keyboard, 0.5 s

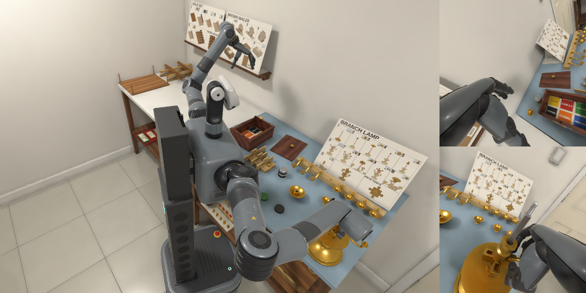R 503 808 510, -7 98 16, 88 -2 48, 7, tips 17 29 107, 25 63 109, 6 43 72, -13 40 64. L 158 542 1393, 1 100 0, -99 1 -13, 96, tips 17 13 122, 29 -106 123, 6 -107 125, -18 -107 121. Base. Camera 966, 3 63 77, 100 -5 0

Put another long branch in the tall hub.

R> d3 r13 s6 middle 0 0 1 ring 0 -1 1
